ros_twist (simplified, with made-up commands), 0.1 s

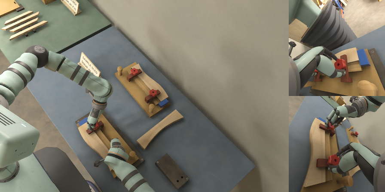R 342 -6 891, -2 0 -100, 63 78 -1, 21, tips 13 16 104, 13 62 106, 5 38 53. L 345 154 892, 0 -1 -100, 88 48 0, 22, tips 13 -16 104, 12 -63 105, 6 -38 53. Base. Camera 122 -372 2066, 37 36 -86, 76 -65 5

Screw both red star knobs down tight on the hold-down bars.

right_twist: {linear: {x: 0.000, y: 0.000, z: 0.000}, angular: {x: -0.03, y: -0.04, z: -2.21}}
right_gripper: {position: 0.006}
right_thumb: {thumb_x: 0.000, thumb_y: 0.000, thumb_z: 0.000}
right_index: {index_x: 0.000, index_y: 0.000, index_z: 0.000}
right_middle: {middle_x: 0.000, middle_y: 0.000, middle_z: 0.000}
left_twist: {linear: {x: -0.006, y: -0.001, z: 0.002}, angular: {x: 0.05, y: -0.01, z: -2.09}}
left_gripper: {position: 0.007}
left_thumb: {thumb_x: 0.000, thumb_y: -0.032, thumb_z: 0.000}
left_index: {index_x: 0.001, index_y: 0.015, index_z: -0.001}
left_middle: {middle_x: 0.000, middle_y: 0.000, middle_z: 0.000}
cmd_vel: {linear: {x: 0.000, y: 0.000}, angular: {z: 0.00}}
